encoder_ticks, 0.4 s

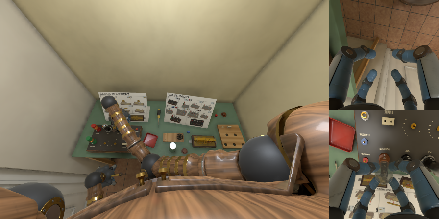R joints -78 36 49 84 -28 -108 -11, 523 230 200, -2 0 -100, 80 60 -2, 38, tips 0 -28 178, 28 0 179, 0 30 178, -29 0 178. L joints 4 -47 14 129 4 -72 28, 214 392 35, 15 16 -98, -72 -66 -22, 59, tips 0 40 179, 39 0 179, 0 -39 179, -39 0 179. Torso joints 560. Base. Camera 101 -9 991, 53 -10 -84, -19 -98 0
1162,2462,2607,3003,1735,815,1921,38,0,-28,178,28,0,179,0,30,178,-29,0,178,2098,1518,2212,3513,2090,1224,2369,59,0,40,179,39,0,179,0,-39,179,-39,0,179,560,0,0,2048

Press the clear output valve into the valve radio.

1162,2459,2608,2997,1739,823,1924,24,0,-13,170,3,1,166,0,7,166,-5,0,165,2098,1518,2212,3513,2090,1224,2369,60,0,40,179,40,0,179,0,-40,179,-40,0,179,560,0,0,2048
